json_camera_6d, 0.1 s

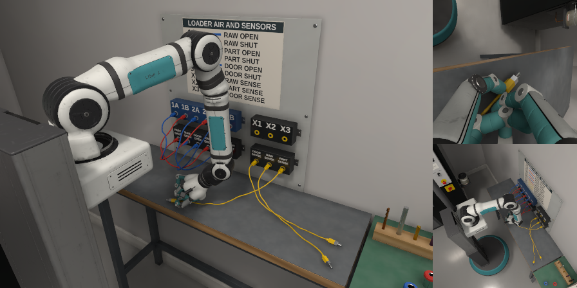R -147 212 1231, -68 53 52, 5 -66 75, 18, tips 0 -11 142, -14 4 120, 15 22 108, -7 11 147, 20 7 92. Base. Camera 1646, -4 -89 -46
{"arm": {"position": [-0.147, 0.212, 1.231], "rotation": [-0.736, -0.531, -0.420, 0.052, -0.663, 0.746], "gripper": 0.018, "thumb": [0.000, -0.011, 0.142], "index": [-0.014, 0.004, 0.120], "middle": [0.015, 0.022, 0.108], "ring": [-0.007, 0.011, 0.147], "little": [0.020, 0.007, 0.092]}, "base": [0.000, 0.000, 0.000]}

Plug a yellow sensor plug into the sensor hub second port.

{"arm": {"position": [-0.147, 0.213, 1.231], "rotation": [-0.736, -0.531, -0.420, 0.052, -0.663, 0.747], "gripper": 0.020, "thumb": [0.000, -0.012, 0.140], "index": [-0.015, 0.005, 0.118], "middle": [0.016, 0.022, 0.108], "ring": [-0.011, 0.011, 0.148], "little": [0.020, 0.007, 0.093]}, "base": [0.000, 0.000, 0.000]}
